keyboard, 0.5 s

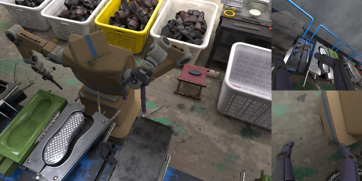R -645 1332 1068, 32 95 0, 70 -24 -67, 126, tips 0 -74 146, 0 74 147. L -41 690 483, -57 31 -76, -73 -61 31, 84, tips 0 1 140, 0 -100 131. Camera 1694, 0 80 60, 100 0 0

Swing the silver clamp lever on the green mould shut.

L> a114 f18 s38 i7 q5 j24
